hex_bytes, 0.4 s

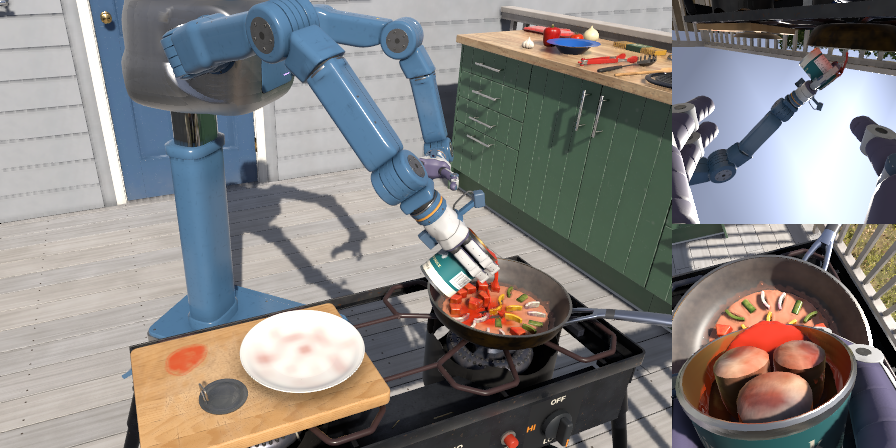R 263 521 826, 69 73 -2, 5 -8 -100, 22, tips 0 -32 143, 12 7 143, -12 7 143. L 217 532 1231, -29 -2 -96, 96 0 -29, 112, tips 0 65 145, 12 -64 147, -12 -64 146. Camera 1394, 0 46 89, 100 0 0

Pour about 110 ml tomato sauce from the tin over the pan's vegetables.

7E87F680C8046FE7E3F338008008008008008008008008008008008008008008001C6800800800800800800800800800
